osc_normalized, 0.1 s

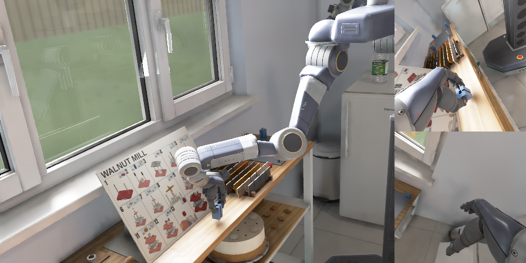R 460 -372 422, 0 0 -100, 100 0 0, 96, tips 15 -12 123, 21 106 124, 4 106 125, -13 107 122, -28 104 102. L 253 573 55, 0 0 -100, -34 94 0, 22, tips 15 -29 124, 24 -66 125, 6 -66 125, -9 -41 58, -21 -41 52. Base. Camera -590 1290 706, 74 -59 -33, -65 -75 -10

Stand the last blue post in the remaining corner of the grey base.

[0.000, 0.000, 0.000, 0.000, 0.000, 0.000, -1.00, 0.000, 0.000, 0.000, 0.000, 0.000, 0.000, 0.000, 0.000, 0.000, 0.000, 0.000, 0.000, 0.000, 0.000, 0.000, 0.023, -0.111, 0.078, 0.000, 0.001, 0.083, 0.85, 0.000, 0.000, 0.000, 0.000, 0.000, 0.000, 0.000, 0.000, 0.000, 0.000, 0.000, 0.000, 0.000, 0.000, 0.000, 0.000, 0.000, 0.000]
